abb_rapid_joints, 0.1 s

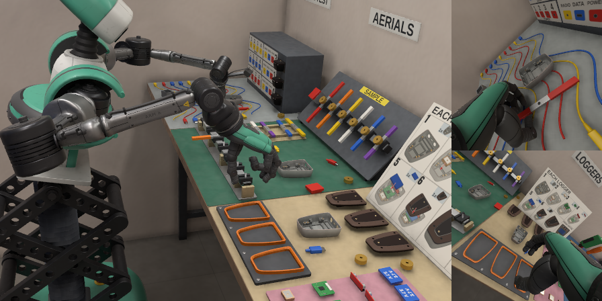R joints 92 117 -61 114 103 -67 -1, 397 -502 172, 0 0 -100, 100 2 0, 51, tips 16 14 124, 24 79 125, 6 80 125, -10 40 66, -21 39 60. L joints 95 51 -86 94 55 -111 124, 564 330 6, 0 0 -100, -7 -100 0, 13, tips 17 -27 106, 17 -67 108, 6 -43 74, -10 -40 66, -22 -39 60. Torso joints 157. Base. Camera 64 -1384 670, 27 86 -42, 96 -28 4
T_ROB_R: MoveAbsJ [91.9,116.6,-61.0,114.3,103.0,-67.3,-0.7], vmax, fine, tool0;
T_ROB_R: g_MoveTo 50.8;
T_ROB_R: Set_thumb [15.5,13.6,124.2];
T_ROB_R: Set_index [23.8,79.0,125.3];
T_ROB_R: Set_middle [6.5,79.6,125.0];
T_ROB_R: Set_ring [-9.8,40.3,65.8];
T_ROB_R: Set_little [-21.4,38.9,59.6];
T_ROB_L: MoveAbsJ [95.3,51.1,-85.7,94.4,54.8,-110.7,124.2], vmax, fine, tool0;
T_ROB_L: g_MoveTo 12.8;
T_ROB_L: Set_thumb [17.2,-27.3,106.1];
T_ROB_L: Set_index [17.4,-66.7,107.8];
T_ROB_L: Set_middle [6.3,-43.4,73.7];
T_ROB_L: Set_ring [-9.8,-40.2,65.9];
T_ROB_L: Set_little [-21.6,-39.2,59.5];
Set_torso [156.7];
Set_base [0.0,0.0,0.0];

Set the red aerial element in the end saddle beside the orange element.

T_ROB_R: g_MoveTo 50.6;
T_ROB_R: Set_thumb [15.6,14.2,124.4];
T_ROB_R: Set_index [23.8,79.2,125.3];
T_ROB_R: Set_middle [6.4,79.7,125.0];
T_ROB_R: Set_little [-21.6,38.9,59.3];
T_ROB_L: MoveAbsJ [94.7,51.1,-85.8,94.4,54.4,-110.2,124.5], vmax, fine, tool0;
T_ROB_L: g_MoveTo 13.2;
T_ROB_L: Set_thumb [17.2,-27.2,106.1];
T_ROB_L: Set_index [18.1,-67.3,107.9];
T_ROB_L: Set_middle [6.3,-43.5,73.8];
T_ROB_L: Set_ring [-9.8,-40.2,66.0];
T_ROB_L: Set_little [-21.4,-38.9,59.6];
Set_base [-0.1,-0.1,0.0];
